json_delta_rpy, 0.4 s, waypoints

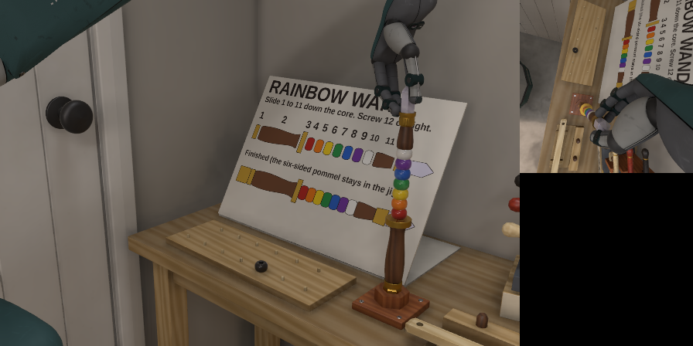R 613 -264 298, -50 -34 -80, 65 45 -60, 20, tips 14 29 124, 24 62 125, 6 66 126. Camera -128 -325 434, 90 31 -31, 33 -94 0

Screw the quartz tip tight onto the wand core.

{"arm": {"position": {"x": -1.2, "y": -4.6, "z": 0.0}, "rotation": {"roll": -0.1, "pitch": -0.3, "yaw": -50.8}, "grip": 0.06, "thumb": {"thumb_x": 3.6, "thumb_y": 27.7, "thumb_z": -10.9}, "index": {"index_x": -2.5, "index_y": -11.4, "index_z": -3.9}, "middle": {"middle_x": -0.7, "middle_y": -17.2, "middle_z": -7.0}}}
